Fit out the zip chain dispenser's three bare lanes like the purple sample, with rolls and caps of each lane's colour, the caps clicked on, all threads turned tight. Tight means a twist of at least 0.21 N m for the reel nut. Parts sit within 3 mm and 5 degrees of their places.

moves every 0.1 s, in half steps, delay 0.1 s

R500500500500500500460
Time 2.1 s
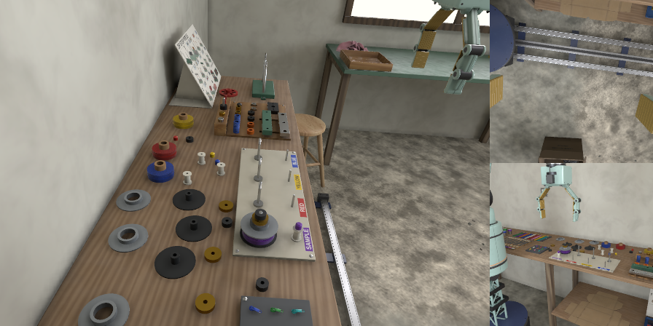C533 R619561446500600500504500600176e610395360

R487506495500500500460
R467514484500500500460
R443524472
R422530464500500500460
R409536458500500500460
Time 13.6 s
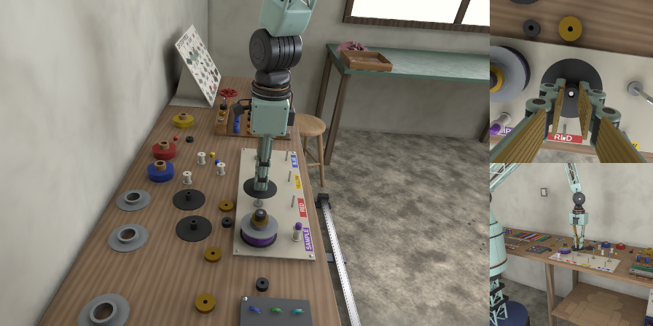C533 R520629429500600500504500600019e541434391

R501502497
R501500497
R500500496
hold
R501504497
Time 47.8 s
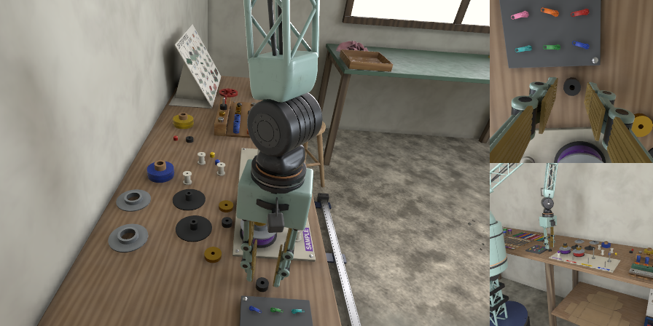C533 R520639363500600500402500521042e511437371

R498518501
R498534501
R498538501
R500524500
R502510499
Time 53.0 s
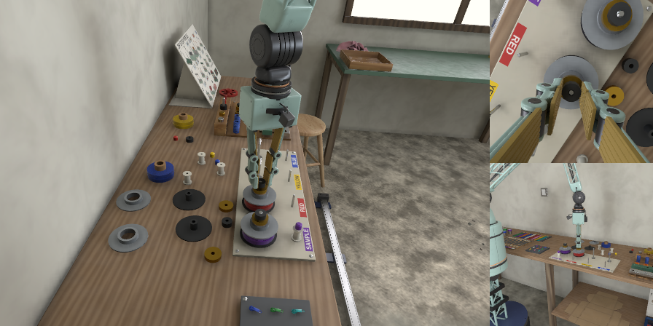C533 R520627428500600500407500464026e542433390

R500500500500534500500
R500500500500568500500
R500500500500580500500
R500500500500580500500
R500500500500580500500
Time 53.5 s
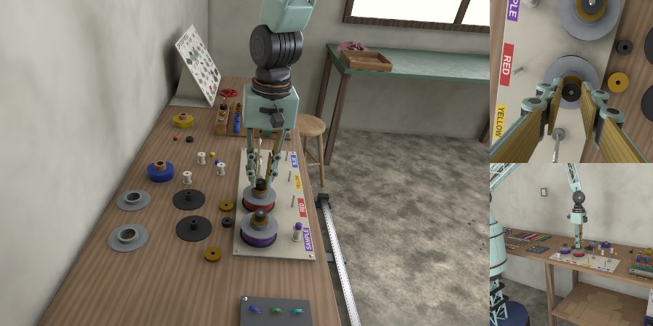C533 R519627428500600500400500510026e542433390

R500500500500580500500
R500500500500580500500
R500500500500580500500
R500500500500580500500
R500500500500582500500
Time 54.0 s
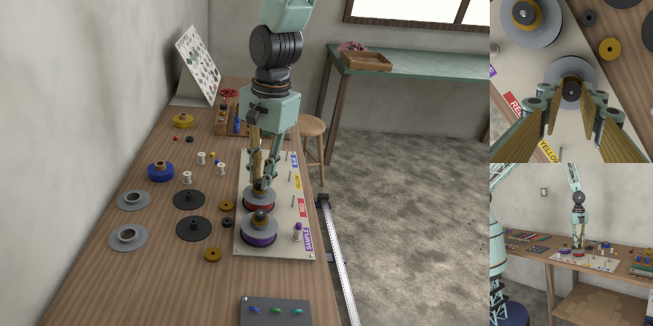C533 R519627428500600500434500575026e541433390

R500500500498582501500
R500500500500582500500
R500500500500580500500
R500500500500580500500
R500500500500582500500
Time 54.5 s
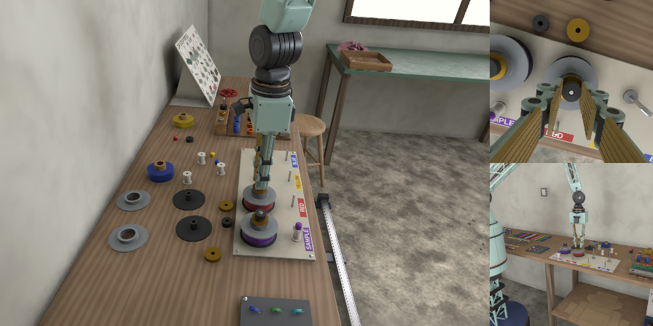C533 R519627428500600500503500600026e541433390

R500500500500582500500
R500500500498580501500
R500500500500580500500
R500500500500582500500
R500500500500582500500
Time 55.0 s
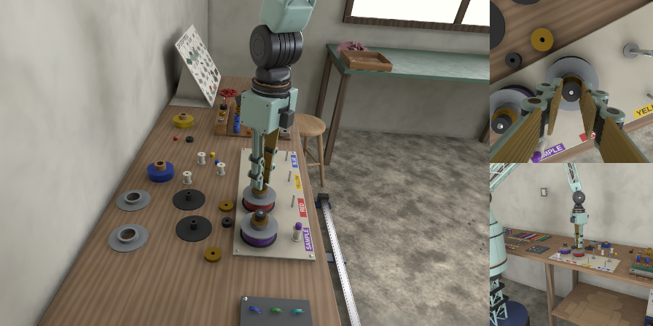C533 R519627428500600500571500570026e541433390

R500500500500582500500
R500500500500580500500
R500500500500580500500
R500500500500582500500
R500500500500582500500
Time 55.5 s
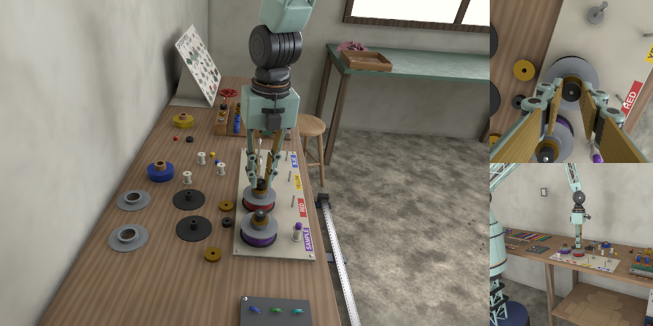C533 R519627428500600500600500502026e541433390

R500500500500580500500
R500500500500580500500
R500500500501580502500
R500500500500582500500
R500500500500582500500
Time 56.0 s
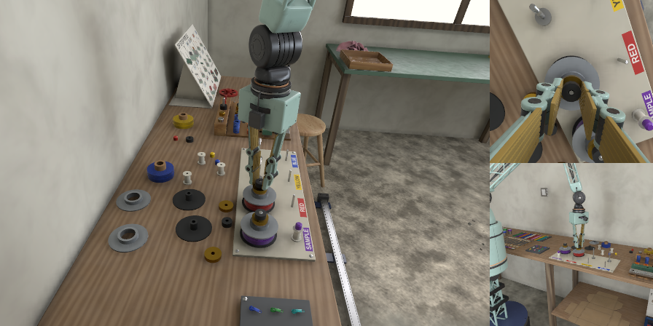C533 R520627428500600500574500433026e541433390

R500500500500580500500
R500500500501580502500
R500500500500582500500
R500500500500582500500
R500500500500582500500
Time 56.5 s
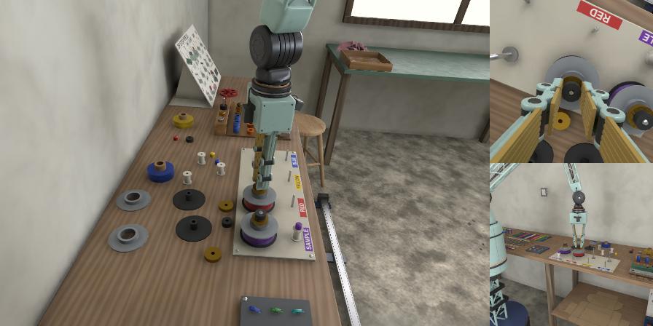C533 R520627428500600500508500400026e542433390

R500500500500580500500
R500500500500580500500
R500500500500580500500
R500500500500578500510
R500500500500550500500
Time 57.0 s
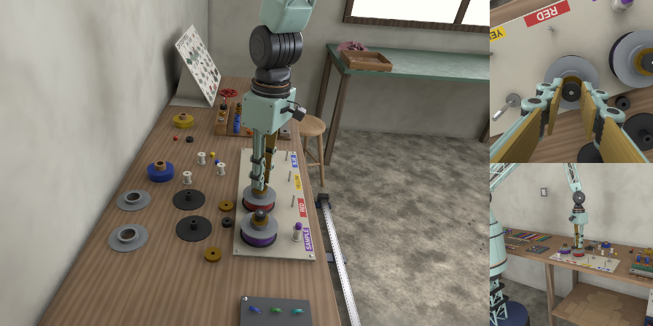C533 R520627428500600500438500422026e541433390

hold
hold
R500500500500494500500
R500500500500466500500
R500500500500436500500
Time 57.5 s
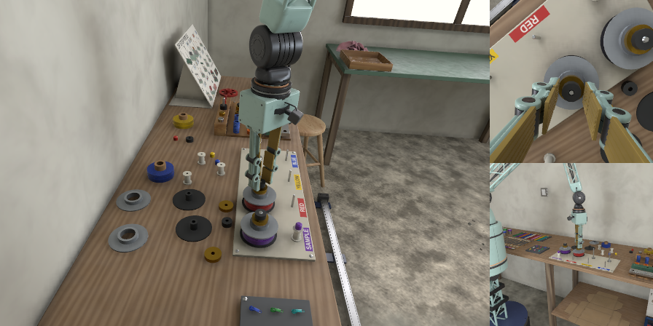C533 R520627428500600500430500429037e541433390

R500500500500420500500
R500500500500416500500
R500500500500418500500
R500500500500418500500
R500500500500418500500
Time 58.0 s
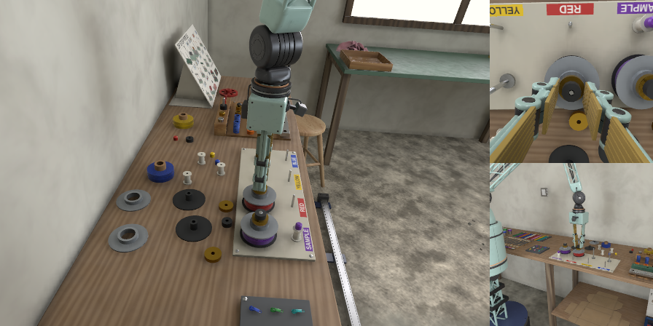C533 R520627428500600500496500400037e541433390

R500500500500418500500
R500500500500418500500
R500500500500418500500
R500500500500420500500
R500500500500420500500
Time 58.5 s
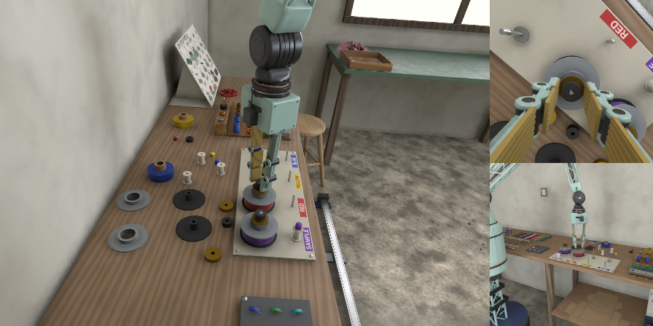C533 R520627428500600500566500425037e541433390

R500500500500418500500
R500500500500418500500
R500500500500418500500
R500500500500418500500
R500500500500420500500
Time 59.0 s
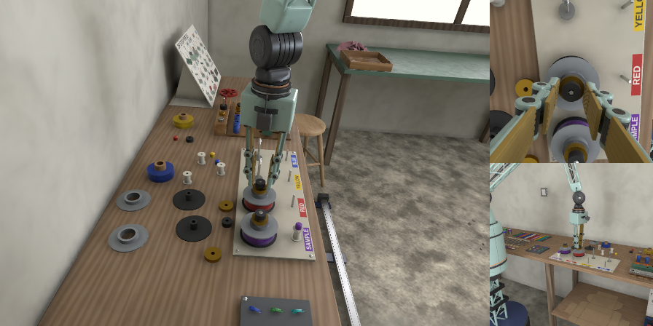C533 R520627428500600500600500492037e542433390

R500500500500420500500
R500500500500418500500
R500500500500418500500
R500500500500418500500
R500500500500418500500
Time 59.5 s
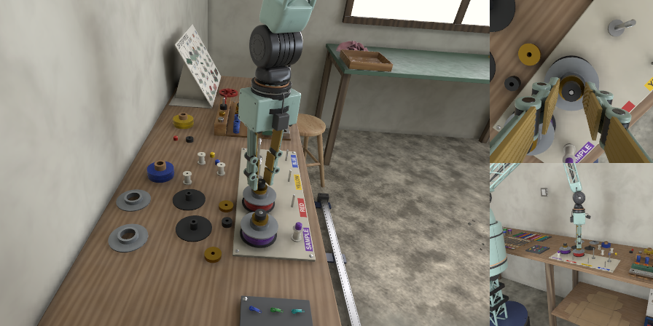C533 R519627428500600500578500563037e542433390

R500500500500418500500
R500500500500418500500
R500500500500420500500
R500500500500420500500
R500500500500418500500
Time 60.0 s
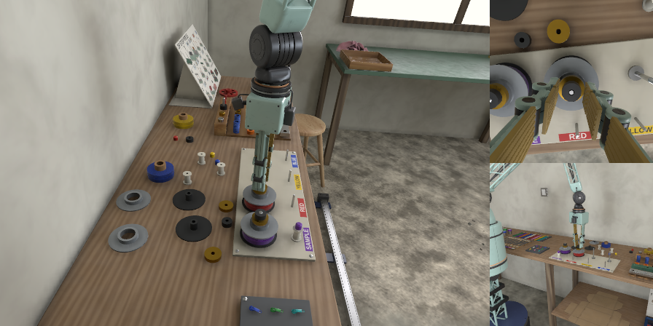C533 R520627428500600500514500599037e541433390

R500500500500418500500
R500500500500418500500
R500500500500418500500
R500500500500418500500
R500500500500418500500
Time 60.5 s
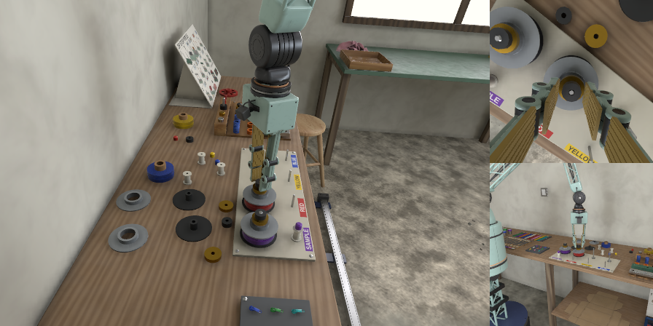C533 R520627428500600500441500581037e541433390

R500500500501420502500
R500500500501420502500
R500500500500422500500
R498500501500448500500
R500500500500480500500
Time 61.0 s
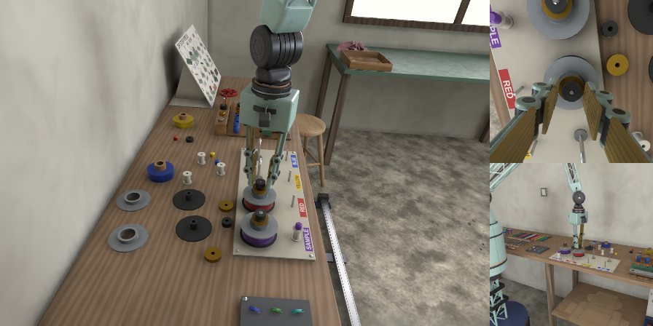C533 R519627428500600500402500521037e541433390

hold
R500500500500502500482
hold
hold
hold
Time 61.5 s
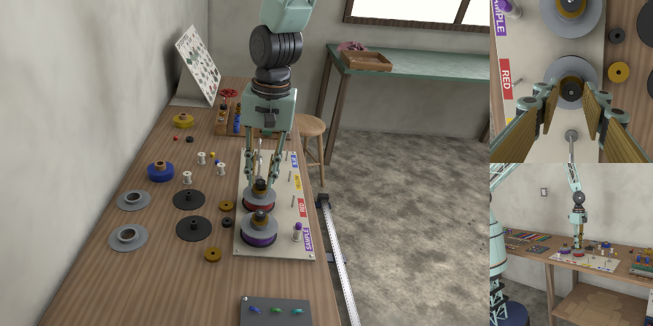C533 R519627428500600500402500518027e542433390

hold
hold
R500500500500534500500
R500500500500568500500
R500500500500582500500
R500500500500580500500
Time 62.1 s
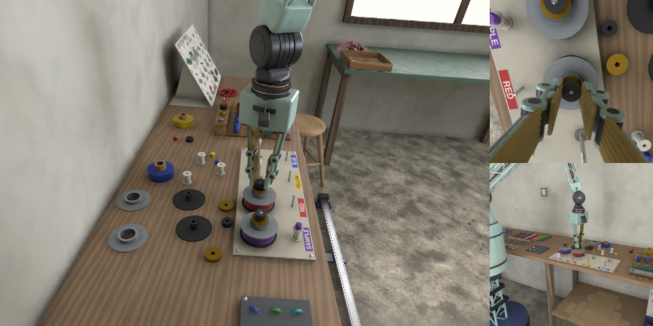C533 R519627428500600500412500548026e542433390

R500500500500580500500
R500500500500582500500
R500500500500582500500
R500500500500582500500
R500500500500582500500
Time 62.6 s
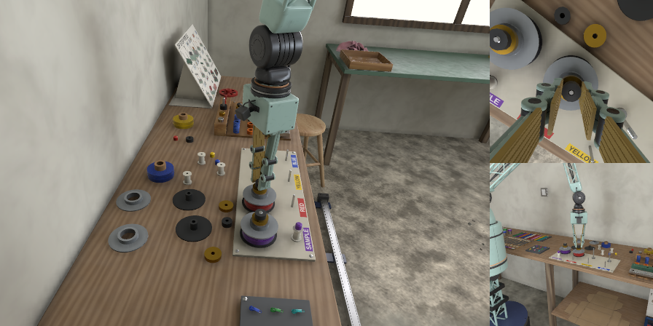C533 R519627428500600500469500595026e541433390

R500500500500582500500
R500500500500582500500
R500500500500582500500
R500500500500582500500
R500500500500582500500
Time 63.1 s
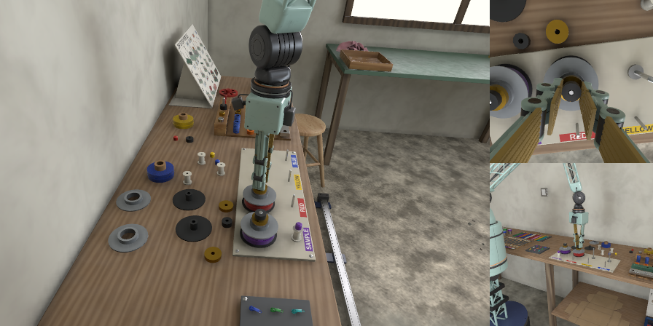C533 R519627428500600500544500590026e541433390

R500500500500582500500
R500500500500582500500
R500500500500582500500
R500500500500580500500
R500500500500582500500
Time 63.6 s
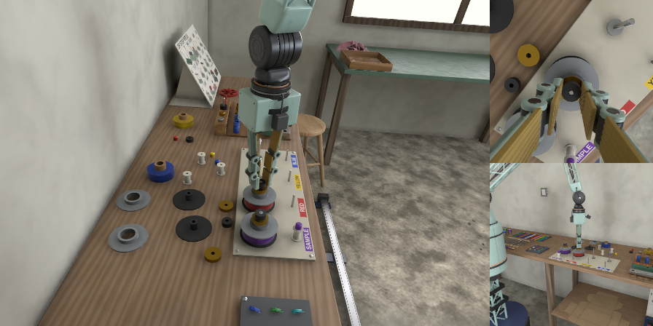C533 R519627428500600500594500535026e541433390

R500500500500582500500
R500500500500582500500
R500500500500582500500
R500500500500582500500
R500500500500582500500
